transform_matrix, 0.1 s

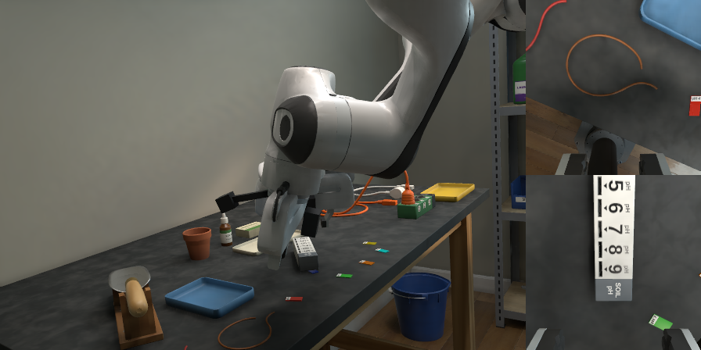R 607 -129 106, 14 -21 -97, -83 -56 0, 66. L 527 120 126, 24 8 -97, 32 -95 1, 35. Camera 151 729 361, 53 -83 -15, -85 -52 -9
right matrix: 0.537 -0.831 0.143 0.607 -0.803 -0.556 -0.215 -0.129 0.258 0.000 -0.966 0.106; gripper: 0.066
left matrix: 0.915 0.324 0.242 0.527 0.315 -0.946 0.076 0.120 0.253 0.007 -0.967 0.126; gripper: 0.035

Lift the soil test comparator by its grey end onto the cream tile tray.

right matrix: 0.536 -0.832 0.143 0.609 -0.803 -0.555 -0.215 -0.131 0.258 0.001 -0.966 0.092; gripper: 0.062
